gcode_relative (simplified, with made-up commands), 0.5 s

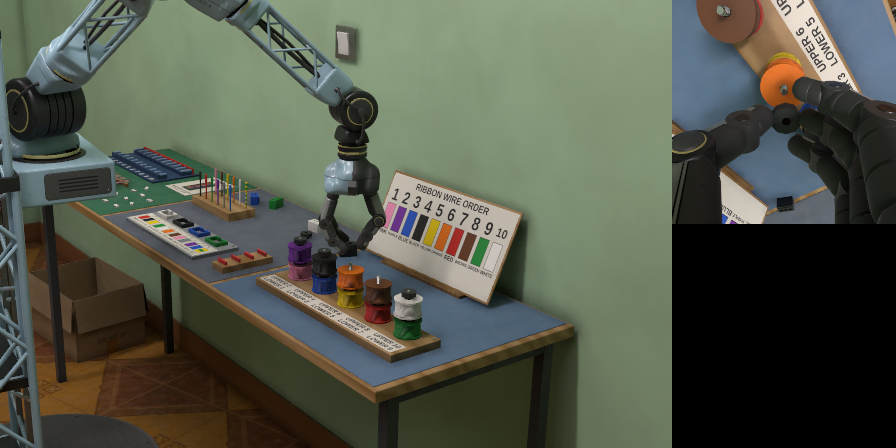R 572 -435 157, 0 0 -100, -85 52 0, 23, tips 0 -22 176, 30 16 177, 0 24 179, -30 15 176. Base. Camera -384 -2140 821, 45 84 -31, 88 -47 1

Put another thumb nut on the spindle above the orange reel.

G91 G1 X-3.0 Y-8.6 Z-21.2 A0.4 B0.5 C-0.1 S8.1
